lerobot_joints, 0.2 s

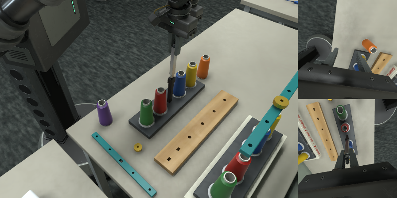R joints 127 -1 -119 76 -72 43 -80, 562 -51 273, 0 0 -100, -90 44 0, 13. L joints 123 21 -127 95 -63 28 45, 560 210 182, 0 0 -100, 90 -44 0, 56. Torso joints 630. Base. Camera 657 -658 715, -19 64 -75, 96 28 0
{"right_j1.pos": 126.9, "right_j2.pos": -0.6, "right_j3.pos": -118.7, "right_j4.pos": 76.0, "right_j5.pos": -71.5, "right_j6.pos": 42.6, "right_j7.pos": -80.1, "right_grip.pos": 12, "left_j1.pos": 122.6, "left_j2.pos": 20.5, "left_j3.pos": -126.9, "left_j4.pos": 94.8, "left_j5.pos": -63.2, "left_j6.pos": 28.4, "left_j7.pos": 44.8, "left_grip.pos": 51, "t1.pos": 630.5, "forward.pos": 0.0, "left.pos": 0.0, "turn_left.pos": 0.0}

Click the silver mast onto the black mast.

{"right_j1.pos": 126.4, "right_j2.pos": -0.4, "right_j3.pos": -118.5, "right_j4.pos": 76.6, "right_j5.pos": -71.2, "right_j6.pos": 41.8, "right_j7.pos": -79.5, "right_grip.pos": 0, "left_j1.pos": 122.6, "left_j2.pos": 20.5, "left_j3.pos": -126.9, "left_j4.pos": 94.9, "left_j5.pos": -63.2, "left_j6.pos": 28.4, "left_j7.pos": 44.8, "left_grip.pos": 51, "t1.pos": 630.5, "forward.pos": 0.1, "left.pos": 0.0, "turn_left.pos": 0.0}
